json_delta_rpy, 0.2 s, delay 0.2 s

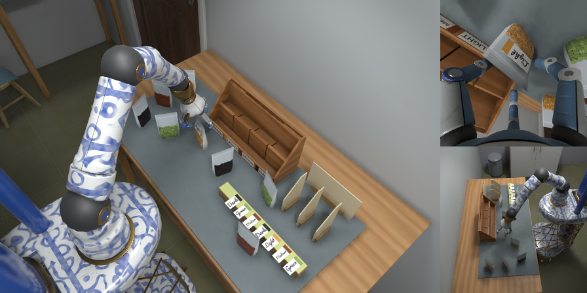R 572 203 123, 31 -5 -95, -2 100 -6, 79, tips 0 -48 147, 42 24 147, -41 23 146. Base. Camera 47 -488 1078, 41 46 -79, 74 -67 0

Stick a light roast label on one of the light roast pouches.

{"arm": {"position": {"x": -4.3, "y": -1.7, "z": -6.2}, "rotation": {"roll": 0.4, "pitch": 5.8, "yaw": 6.1}, "grip": 0.34, "thumb": {"thumb_x": 0.0, "thumb_y": 8.3, "thumb_z": 0.0}, "index": {"index_x": -6.8, "index_y": -3.4, "index_z": 0.1}, "middle": {"middle_x": 5.8, "middle_y": -3.4, "middle_z": 0.1}}}
